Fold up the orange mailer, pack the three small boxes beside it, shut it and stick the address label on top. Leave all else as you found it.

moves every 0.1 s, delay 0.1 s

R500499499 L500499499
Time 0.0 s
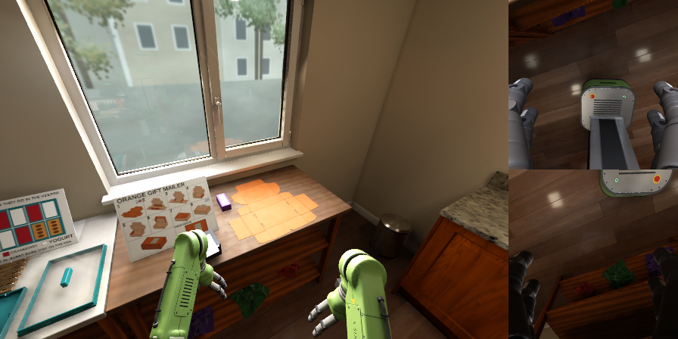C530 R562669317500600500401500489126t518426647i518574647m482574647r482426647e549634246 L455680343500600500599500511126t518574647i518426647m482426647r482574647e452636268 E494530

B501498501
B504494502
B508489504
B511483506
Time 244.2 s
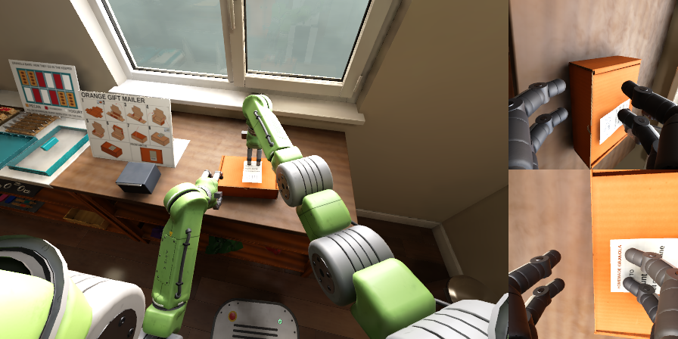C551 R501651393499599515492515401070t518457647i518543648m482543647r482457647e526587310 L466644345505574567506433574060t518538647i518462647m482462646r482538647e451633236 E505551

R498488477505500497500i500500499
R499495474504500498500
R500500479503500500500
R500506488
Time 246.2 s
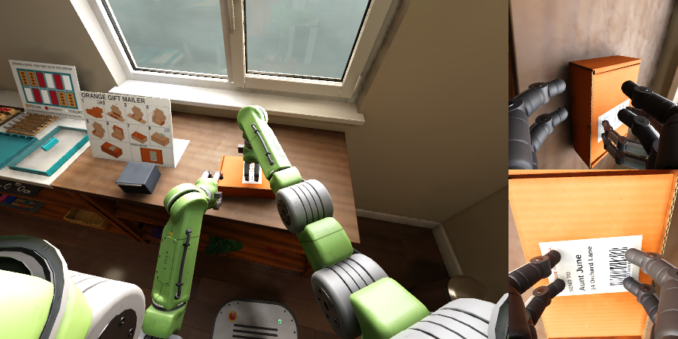C551 R499654375500600502492502400069t518457647i518542647m482543647r482458646e527595302 L466644346505574567506433574060t518538647i518462647m482462646r482538647e451633237 E505551

Rr500499501
Rr500498501
Rt500499500m500499500
R501506498r500497502 L500499501t500503500i500497500m500497500r500503500
R501498497501500499500e500507497 L497498504497499500500t500508500i500492500m500492500r500509500e502502511
R501488497503500499500t500496500i500503500m500502500r500494502e501507492 L494497506495499500500t500513500i500487500m500486500r500514500e504500518
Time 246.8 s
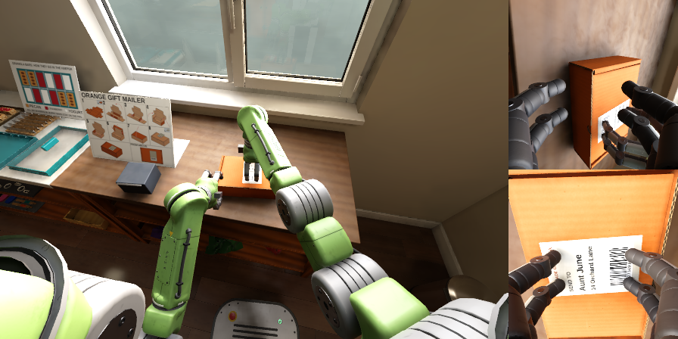C551 R499654374500600502492502400070t518457647i518543647m482543647r482458646e527596301 L466644346505575566506434574063t518540647i518461647m482461646r482539647e451633238 E505551

R504479496505500500500t500492500i500508500m500508500r500490500 L493495507494499500500t500512500i500488500m500488500r500512500e504496521
R510475492507501500500t500491500i500510500m500510500 L493494507493499501500m500492500r500508500e504495524
R522481483508503500500 L493495506493499501500
R533484477509505500500r500498499 L493495506493500500500
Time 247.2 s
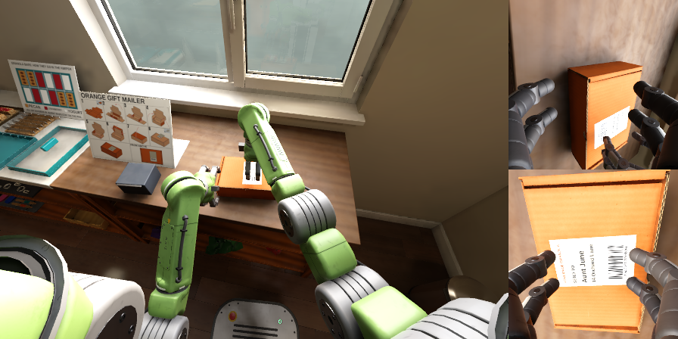C551 R502647371500599512491512401086t518449647i518551647m482551647r482448647e531600291 L462644349504581559505441581088t518553647i518448647m482448647r482552647e453633246 E505551

R541485474509506500500e523524464 L493495507493500500500
R543485474509506500500e523522463 L493495507493499501500e501497515
R543486474509506500500e512511480 L493495508494499501500e501490521
R542486474509506500500 L493495508493499501500
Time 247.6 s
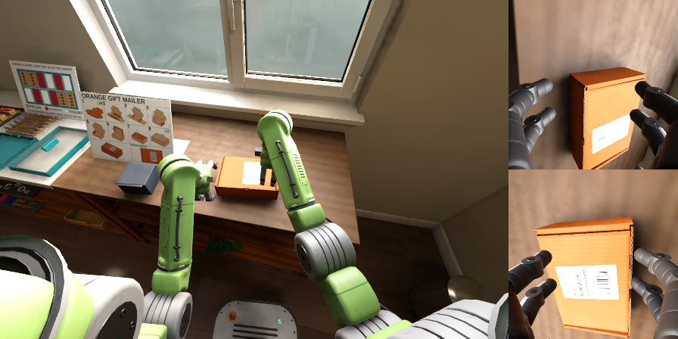C551 R519641362501597526483526405090t518447647i518553647m482553647r482447647e540610275 L459643352504586551504449586089t518553647i518448647m482447647r482553647e453629256 E505551

R538489475509505500500 L493496507493499500500
R531490479507504500500 L493496506494499500500
R518493488504503500500
L499498501
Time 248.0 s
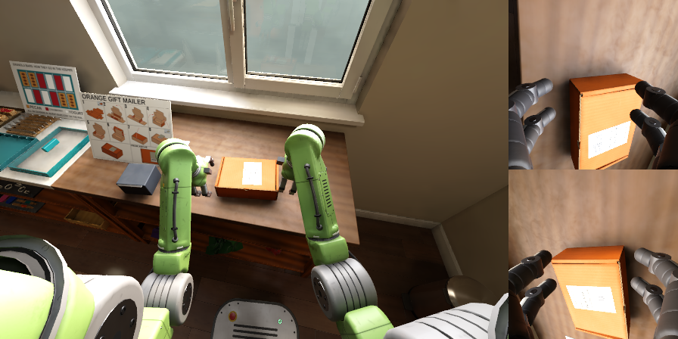C551 R533636353502593538476537410090t518447647i518553647m482553647r482447646e546616263 L455642355503591542503458591089t518553647i518448647m482447647r482553647e453625264 E505551

R501500500
hold
hold
hold
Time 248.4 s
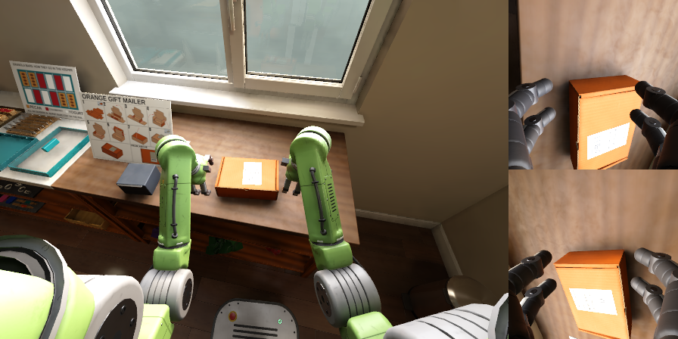C551 R534636353503593538476537410090t518447647i518553647m482553647r482447646e546615263 L456642355503591542503458591089t518553647i518448647m482447647r482553647e453625263 E505551

hold
L501499498
hold
hold
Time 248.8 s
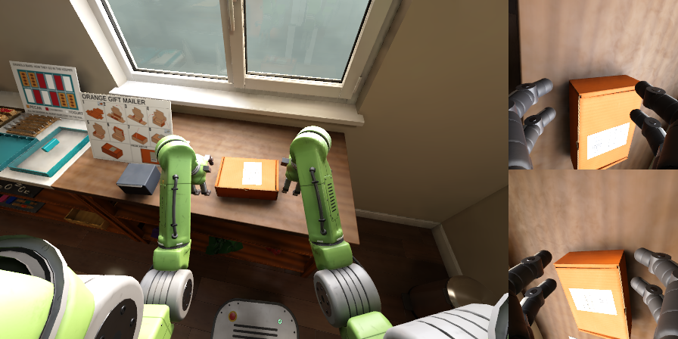C551 R534636353503593538476537410090t518447647i518553647m482553647r482447646e546615263 L456642355503591542503458591089t518553647i518448647m482447647r482553647e453625263 E505551

hold
hold
hold
hold
